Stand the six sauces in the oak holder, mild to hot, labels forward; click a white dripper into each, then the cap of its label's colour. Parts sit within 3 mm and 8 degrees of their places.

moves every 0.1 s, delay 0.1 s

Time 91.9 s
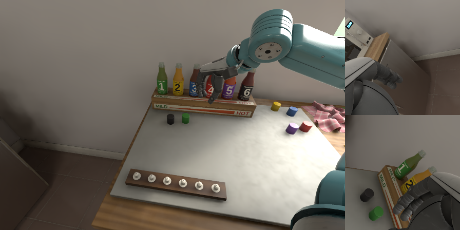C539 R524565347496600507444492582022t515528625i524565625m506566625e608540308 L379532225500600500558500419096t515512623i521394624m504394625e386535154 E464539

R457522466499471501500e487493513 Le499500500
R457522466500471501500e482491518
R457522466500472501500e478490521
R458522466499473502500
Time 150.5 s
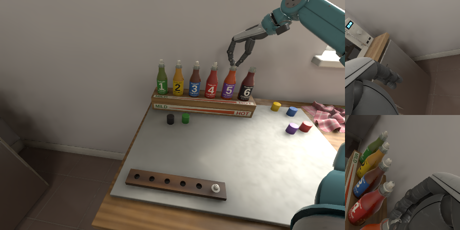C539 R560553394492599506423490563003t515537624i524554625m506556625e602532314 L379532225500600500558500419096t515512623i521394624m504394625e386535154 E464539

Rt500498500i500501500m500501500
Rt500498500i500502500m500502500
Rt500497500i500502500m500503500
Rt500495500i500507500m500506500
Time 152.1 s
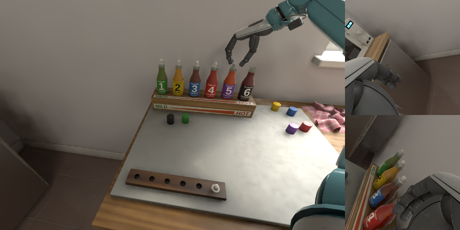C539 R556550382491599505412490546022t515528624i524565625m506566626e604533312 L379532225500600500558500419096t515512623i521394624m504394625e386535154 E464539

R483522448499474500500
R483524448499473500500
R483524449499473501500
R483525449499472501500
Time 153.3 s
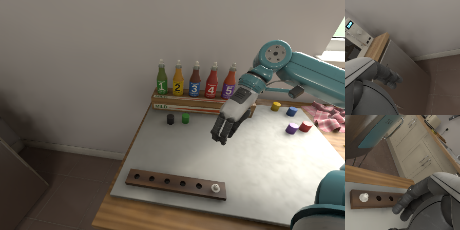C539 R535580318492600494422490438022t515528624i524565625m506566626e613550301 L379532225500600500558500419096t515512623i521394624m504394625e386535154 E464539

R485529455499477500500
R487528460499480500500
R491523473499485500500
R495517486500490501500
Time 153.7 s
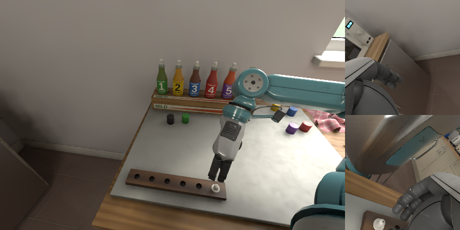C539 R530592301495600491445490417022t515528624i524565625m506566626e610546306 L379532225500600500558500419096t515512623i521394624m504394625e386535154 E464539

R498509494500495501500
R500503498
hold
hold
R500507500
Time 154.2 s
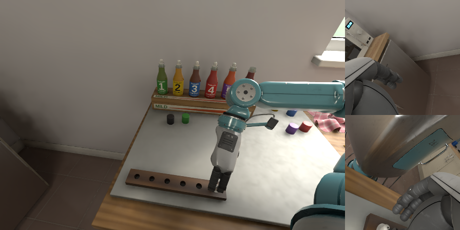C539 R529595298495599491451490413022t515528624i524565625m506566626e608544308 L379532225500600500558500419096t515512623i521394624m504394625e386535154 E464539

R501513500
R501517500
R501516500
R501510500
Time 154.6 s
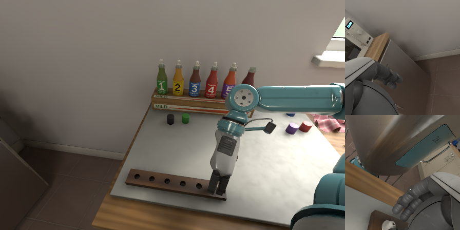C539 R529600298495599491451490413022t515528624i524565625m506566626e608544308 L379532225500600500558500419096t515512623i521394624m504394625e386535154 E464539

hold
Rt500503500i500497500m500497500
Rt500505500i500495500m500494500
Ri500495500
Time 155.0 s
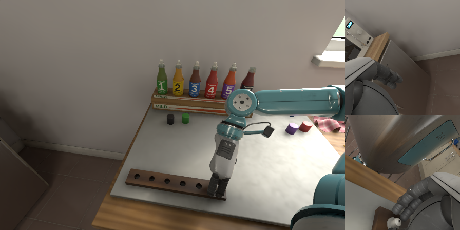C539 R530602298495599491451490413021t515529624i524565625m506565626e608545308 L378533225500600500558500419096t515512623i521394624m504394625e387535154 E464539

Rt500505500i500495500m500494500
Rt500504500i500495500m500494500
Rt500504500i500495500m500494500
Rt500505500i500494500m500494500
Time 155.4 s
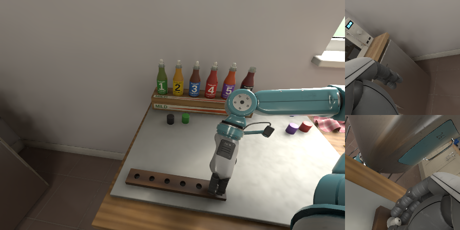C539 R530602298495599491451490413010t516533625i524559626m506558626e608545308 L378533225500600500558500419096t515512623i521394624m504394625e386535154 E464539

Rt500505500i499494500m500499499
R500501500t500502499i499498499m500498498
Rt500506498i499498499m500496498
Rt501509497i499497498m500494498
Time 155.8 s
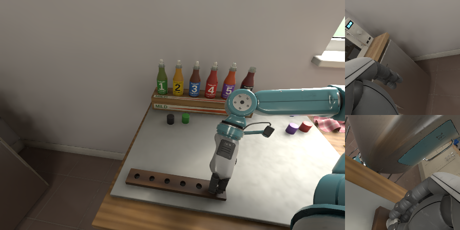C539 R530602298495599491451490413005t515535625i524555626m506556626e608545308 L378533225500600500558500419096t515512623i521394624m504394625e386535154 E464539

Rt501511496i499495498m500494497
hold
Rt500511496i499495498m499493497
Rt500511497m499494498
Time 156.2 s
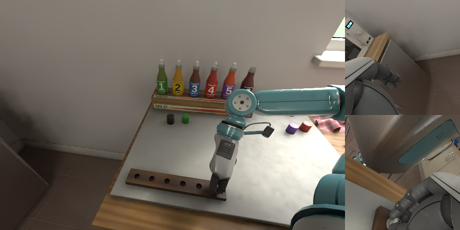C539 R530602298495599491451490413004t516536624i524555625m507555625e608544308 L379532225500600500558500419096t515512623i521394624m504394625e386535154 E464539

hold
hold
R500494500
R501486502500501500500
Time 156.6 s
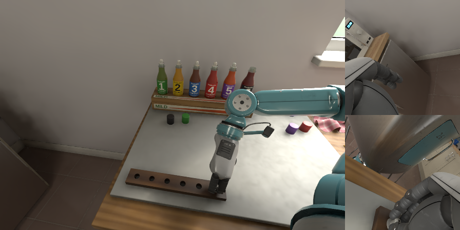C539 R530602298495599491451490413003t516536624i524554625m506554626e608544308 L379532225500600500558500419096t515512623i521394624m504394625e386535154 E464539

R505478509500506500500
R510474519500513500500
R516472531499518500500
R521471539499521500500e512515481
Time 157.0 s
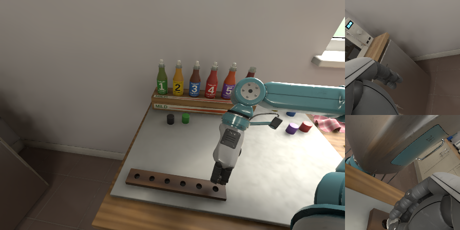C539 R532594302494599492443490418003t516536624i524554625m506555626e611548304 L379532225500600500558500419096t515512623i521394624m504394625e387535154 E464539

R523471544500522500500
R524473545500523499500
R524474546500525499500
R524474546500526499500
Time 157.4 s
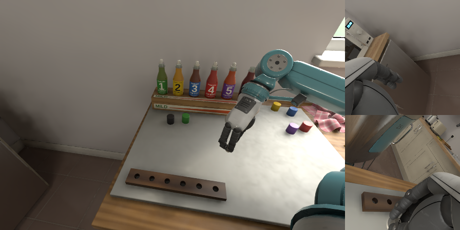C539 R539583317491599493424489437003t516537624i524554625m506555626e615554298 L379532225500600500558500419096t515512623i521394624m504394625e386535154 E464539

R524474546501526499500i498493497
R524475546501526499500
R524475547501526500500
R524475547500526500500
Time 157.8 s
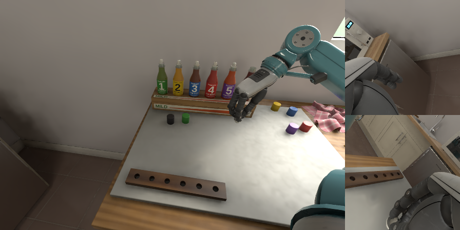C539 R551571339490599497404489473001t515538624i525556625m506552625e615554298 L379532225500600500558500419096t515512623i521394624m504394625e386535154 E464539

R524476547500526499500
R523476547501526499500
R523476547501526499500
R524476548501525499500
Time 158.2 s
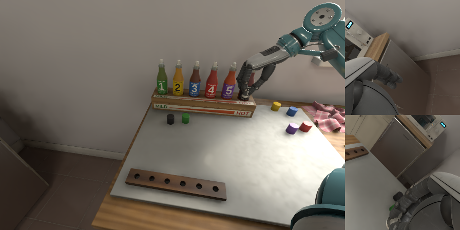C539 R561561358489599500401489510001t515538624i525556625m506552625e613549301 L379532225500600500558500419096t515512623i521394624m504394625e386535154 E464539

R524477549501524499500t502509497i497492498m500498499
R524479548501524499500
R523482546501522499500
R520486542501519498500
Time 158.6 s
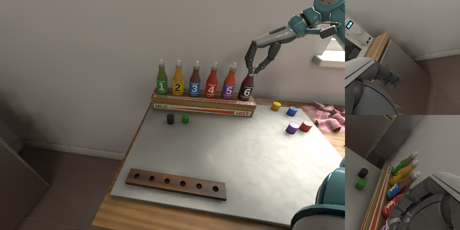C539 R570553375489599503409489540001t515538624i525556626m506552625e609540307 L379532225500600500558500419096t515512623i521394624m504394625e386535154 E464539

R514494531501515498500
R508501519501511499500
R504504509
hold
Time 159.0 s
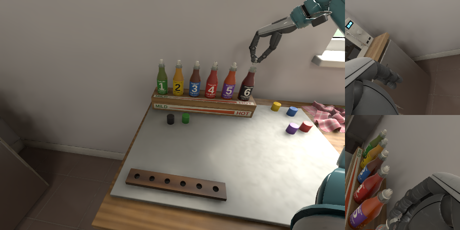C539 R577548391491599505422490562001t515538624i524556626m506552625e604532311 L379532225500600500558500419096t515512623i521394624m504394625e387535154 E464539

R500500501501500499500
hold
R500500500
R500502500
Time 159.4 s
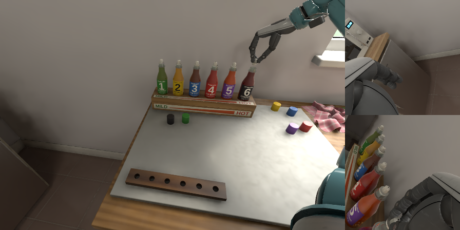C539 R578549392492599506423490563001t515538624i524556626m506552625e604533311 L379532225500600500558500419096t515512623i521394624m504394625e386535154 E464539

R500505499
R500507499
R500508499
R500508500
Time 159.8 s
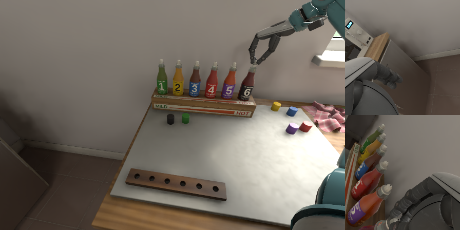C539 R578551391492599506423490563001t515538624i524556626m506552625e605534311 L379532225500600500558500419096t515512623i521394624m504394625e386535154 E464539

R500507500
R500505500i498491496m501499500
R500503500
hold
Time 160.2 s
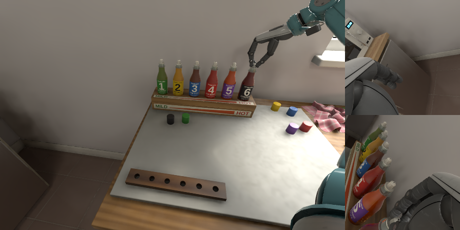C539 R578553391492599507423490563001t515538624i524556626m506552625e606535310 L379532225500600500558500419096t515512623i521394624m504394625e386535154 E464539

hold
R500505500
R500508500
R501512500
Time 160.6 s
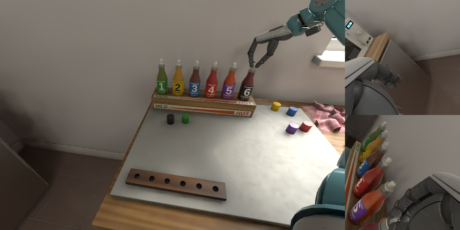C539 R578553391492599507423490563001t516538624i525556626m507552625e606536310 L379532225500600500558500419096t515512623i521394624m504394625e386535154 E464539

R501516500
R501518500t501509497i498494498m499496498
R502519501
R503520501
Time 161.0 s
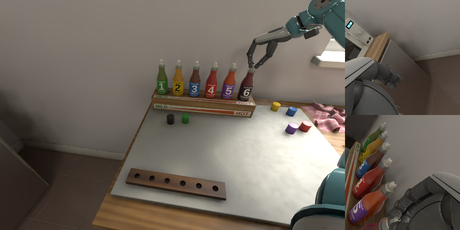C539 R577554392491599508423488563001t515538624i525555625m506552625e607537310 L379533225500600500558500419096t515512623i521394624m504394625e387535155 E464539

R503519501
R503514501
R503508501
R502502501
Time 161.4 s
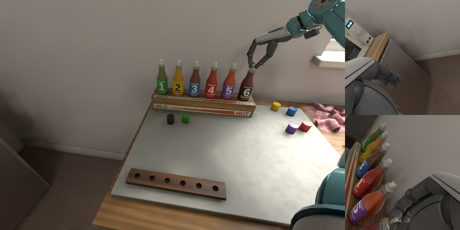C539 R578554392491599508423488563001t515538624i525556625m506552624e607536310 L379533225500600500558500419096t515512623i521394624m504394625e387535154 E464539

R501497501
R500495500
R500494500
hold
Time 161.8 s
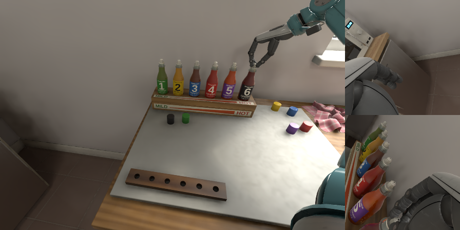C539 R578553391492600506423490563001t515538624i525556626m506552625e606535310 L379532225500600500558500419096t515512623i521394624m504394625e386535154 E464539

hold
hold
R500502500
R500504500t500507498i498495498m500497499
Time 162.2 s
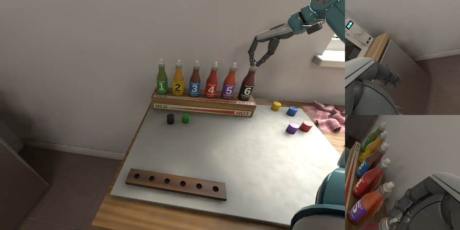C539 R578552391492599506423490563001t515538624i525556626m506552625e605535310 L379532225500600500558500419096t515512623i521394624m504394625e386535154 E464539

R500504500t500502499i499498499m500499499
Rt500499500i500501500m500501500
Rt500499500i500501500m500502500
Rt500498500i500502500m500502500
Rt500497500i500502500m500503500
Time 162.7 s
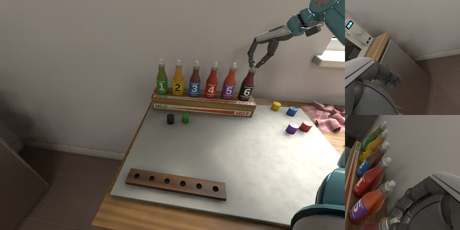C539 R578554391492599506423490563004t515536624i525558626m505553625e606535310 L379532225500600500558500419096t515512623i521394624m504394625e386535154 E464539

Rt500494500i500506499m500508500
Rt500493500i499507499m500513500
Rt500496501i499505500m501510501
hold
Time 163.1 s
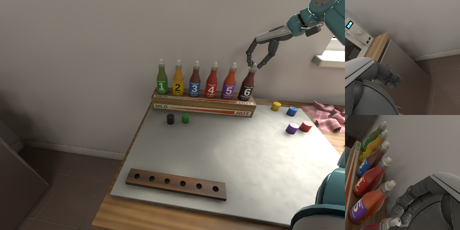C539 R578554391492599506423490563015t515531624i525563625m505560625e606535310 L379532225500600500558500419096t515512623i521394624m504394625e386535154 E464539

R500499500t500497500i500502500m501503500
R500494500t500492500i500507500m500507500
R500488499t500488500i500511500m500511500
R502483498
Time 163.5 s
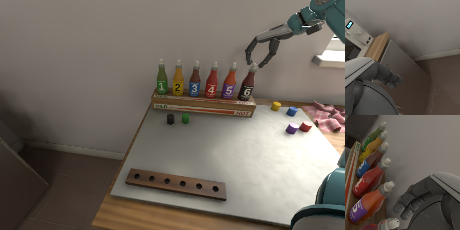C539 R578552391492599506423490563029t515525624i524569625m506569625e606535310 L379532225500600500558500419096t515512623i521394624m504394625e386535154 E464539

R505482495
R514490488
R523501479499500499500
R531512472
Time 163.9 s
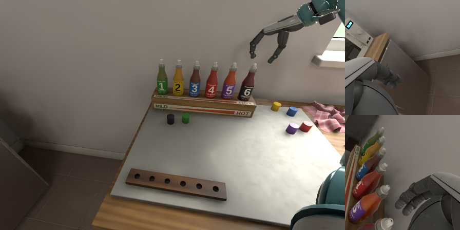C539 R581546389492599507423490563044t515518625i524576626m506576625e606533310 L379532225500600500558500419096t515512623i521394624m504394625e387535154 E464539

R535518469e518532481 Le501500500
R536522468499500499500e517532479
R536524469e513530479
R534527470499500499500
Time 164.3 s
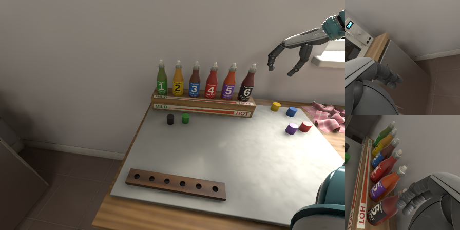C539 R594553377493600506423491563044t515517625i524576626m506577625e613546303 L378533225500600500558500419096t515512623i521394624m504394625e386535154 E464539

R532529471499500499500
R531534473
R528537476498500499500
R522542480
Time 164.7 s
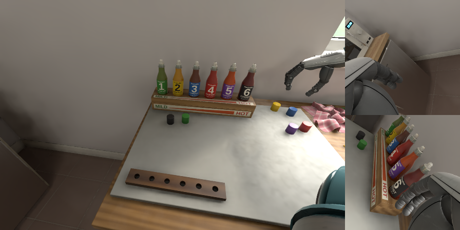C539 R610568363494600505423492564044t515517625i524576626m506577625e616560294 L378533225500600500558500419096t515512623i521394624m504394625e386535154 E464539

R517546484499500499500
R511546490e501521480
R507542494499500499500
R503531497
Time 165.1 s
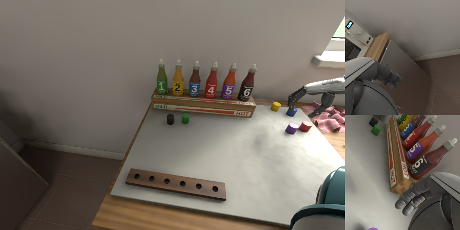C539 R616586357495600504423494564044t515517625i524576626m506577625e617570285 L378533225500600500558500419096t515512623i521394624m504394625e386535154 E464539

R501520499
R500509500
hold
hold
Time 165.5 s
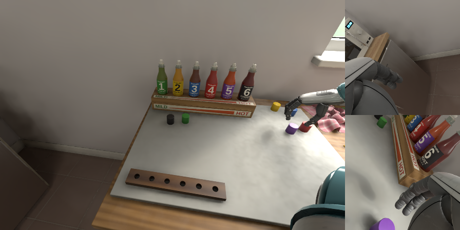C539 R617594357496600503423495564044t515517625i524576626m506577625e616574282 L378533225500600500558500419096t515512623i521394624m504394625e386535154 E464539

R500508500500499500500
R500516500
R500521500
R500519500
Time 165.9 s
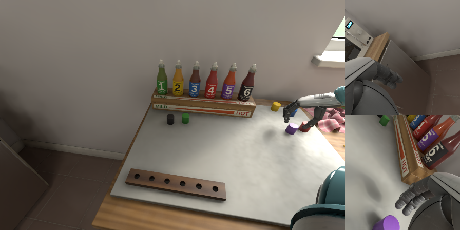C539 R617597357496600503423495563044t515517625i524576626m506577625e616575282 L378533225500600500558500419096t515512623i521394624m504394625e386535154 E464539

R500512500
hold
hold
Rt500505500i500497500m500497500
Rt500507500i500494500m500495500
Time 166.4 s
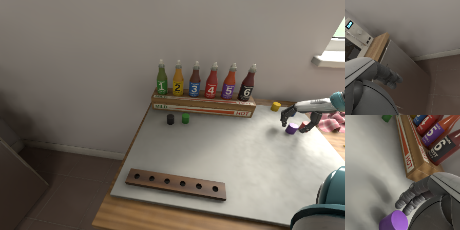C539 R617602357496600503423495563044t515517625i524576626m506577625e615577281 L378533225500600500558500419096t515512623i521394624m504394625e386535154 E464539

Rt500507500m500495500
Rt500506500i500494500m500495500
Rt500505500i500494500m500495500
Rt500505500i500494500m500495500
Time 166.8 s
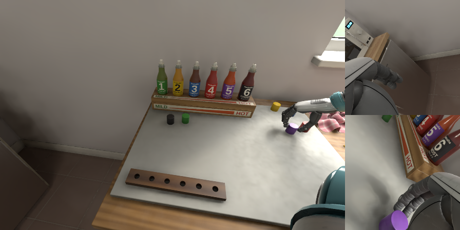C539 R617602357496600503423495563030t515525625i524569626m506571625e615577281 L378533225500600500558500419096t515512623i521394624m504394625e386535154 E464539

Rt500502500i500494500m500495500
Ri499498499m500499499
Rt501507498i499497499m500498499
Rt501513496i499495498m500497498
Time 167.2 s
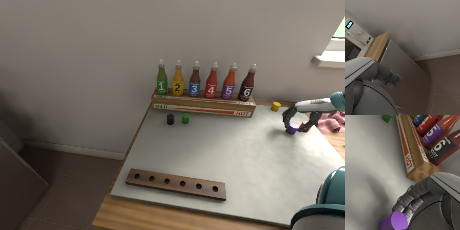C539 R617602357496600503423495563027t515525625i524566626m506567625e615577281 L378533225500600500558500419096t515512623i521394624m504394625e386535154 E464539

Rt502516495i499493498m500495498
Rt501514496m500494498
Ri499492498
hold
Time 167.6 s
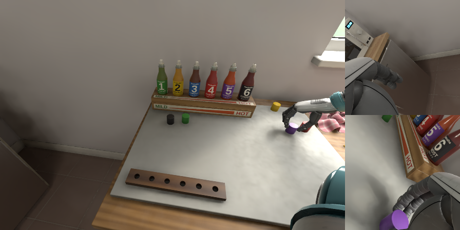C539 R617602357496600503423495563024t515528624i524567625m507568625e615577281 L378533225500600500558500419096t515512623i521394624m504394625e386535154 E464539

hold
R499493500
R497485500
R487474501
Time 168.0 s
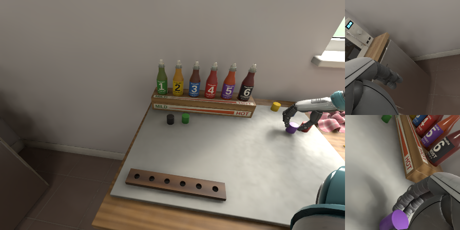C539 R617600357496600503423495563024t515528624i525567625m507568625e615577281 L378533225500600500558500419096t515512623i521394624m504394625e386535154 E464539

R476466503
R468461507
R464460512
R463460516
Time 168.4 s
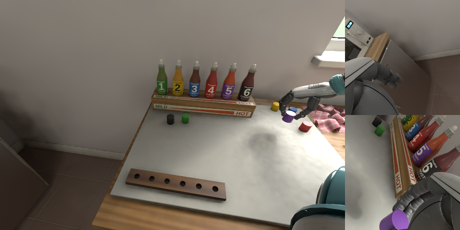C539 R608588358496600503423495563024t515528624i525567625m507568625e616574284 L378533225500600500558500419096t515512623i521394624m504394625e386535154 E464539

R463461518
R464461521
R465462523
R465463526
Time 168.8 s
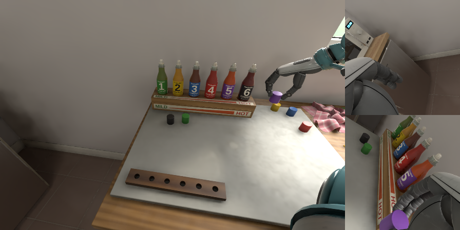C539 R591570367496600503423495563024t515528624i525567625m507568625e615564293 L378533225500600500558500419096t515512623i521394624m504394625e386535154 E464539

R465464527
R466464528
R467465529
R467467531
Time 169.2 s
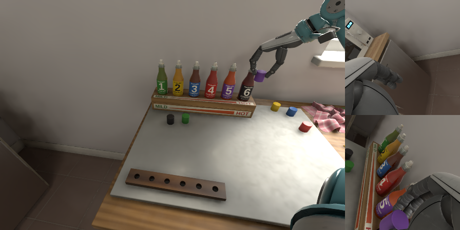C539 R576554378496600503422495563024t515528624i525567625m507568625e612547304 L378533225500600500558500419096t515512623i521394624m504394625e386535154 E464539

R466470532e474455522
R469477530
R473487526501500500500
R483497517t502512497i498492498
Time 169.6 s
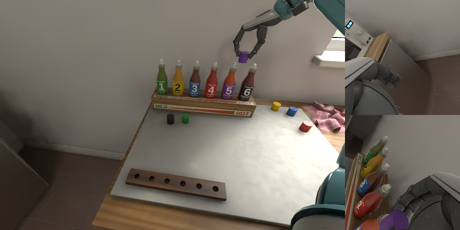C539 R563543390496600503422495563024t515528624i525567625m507568625e601528313 L379532225500600500558500419096t515512623i521394624m504394625e386535154 E464539

R492506508
R498507503
hold
hold
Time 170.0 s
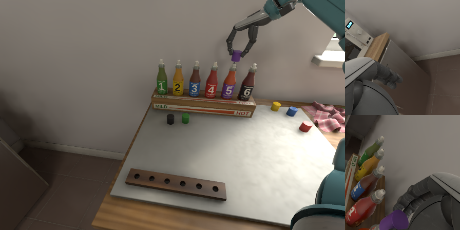C539 R560544394496600503423495563024t515528624i524567625m507567625e597525316 L379532225500600500558500419096t515512623i521394624m504394625e386535154 E464539

hold
R500506500
R500512500
R500515500
R500514500
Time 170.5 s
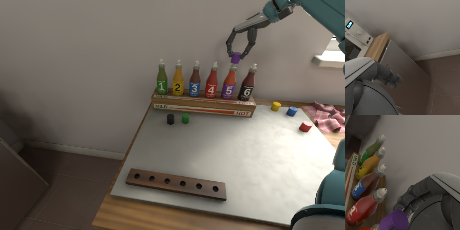C539 R560547394496600503423495563024t515528624i524567625m507567625e598526316 L379532225500600500558500419096t515512623i521394624m504394625e386535154 E464539

R500514499
R500513500
R500508500
hold
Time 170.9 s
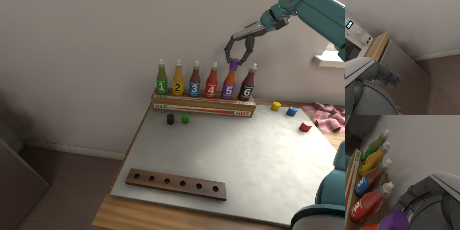C539 R559552394496600504423495563024t515528624i524567625m507567625e600529315 L379532225500600500558500419096t515512623i521394624m504394625e386535154 E464539

hold
hold
R500504500t503523493i498487496m499489496
R500508500t504535485i497480493m499483493
R501512500t505540482i497478492m499481492
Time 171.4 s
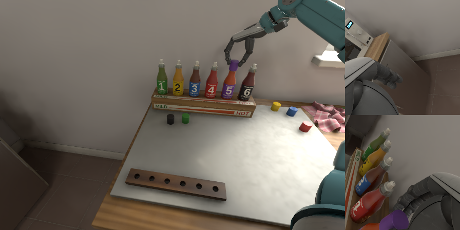C539 R559553394496600504423494563024t515528624i524566625m506567625e600529315 L379532225500600500558500419096t515512623i521394624m504394625e386535154 E464539

R501515501
R501517501
R501518501t505539481
R502517501
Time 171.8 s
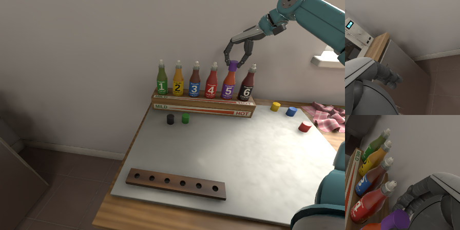C539 R559554394495600505423493563022t514529624i524565625m506567624e601530315 L378533225500600500558500419096t515512623i521394624m504394625e386535155 E464539

R502516501
R502510501
R502505501
R501505501
